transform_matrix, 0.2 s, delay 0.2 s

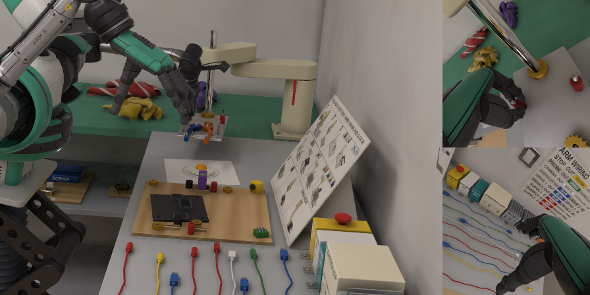R 396 -473 388, 0 0 -100, 100 0 0, 96, tips 15 -12 123, 21 106 124, 4 106 125, -13 107 122, -28 104 102. L 368 555 110, 0 1 -100, 16 -99 -1, 6, tips 15 -36 124, 24 -55 125, 5 -58 124, -10 -43 55, -22 -42 50. Base. Camera 566 -1638 713, -4 95 -31, 99 7 8
right matrix: 0.000 1.000 0.000 0.396 1.000 0.000 0.000 -0.473 0.000 0.000 -1.000 0.388; gripper: 0.096; thumb: 0.015 -0.012 0.123; index: 0.021 0.106 0.124; middle: 0.004 0.106 0.125; ring: -0.013 0.107 0.122; little: -0.028 0.104 0.102
left matrix: 0.987 0.162 -0.001 0.368 0.162 -0.987 0.010 0.555 0.001 -0.010 -1.000 0.110; gripper: 0.006; thumb: 0.015 -0.036 0.124; index: 0.024 -0.055 0.125; middle: 0.005 -0.058 0.124; ring: -0.010 -0.043 0.055; little: -0.022 -0.042 0.050
base: 0.000 0.000 0.000

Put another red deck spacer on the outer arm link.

right matrix: 0.000 1.000 0.000 0.396 1.000 0.000 0.000 -0.472 0.000 0.000 -1.000 0.388
left matrix: 0.987 0.161 -0.001 0.368 0.161 -0.987 0.008 0.555 0.000 -0.008 -1.000 0.109; gripper: 0.011; thumb: 0.015 -0.033 0.124; index: 0.024 -0.059 0.125; middle: 0.005 -0.061 0.124; ring: -0.010 -0.043 0.056; little: -0.021 -0.042 0.051
base: 0.000 0.000 0.001
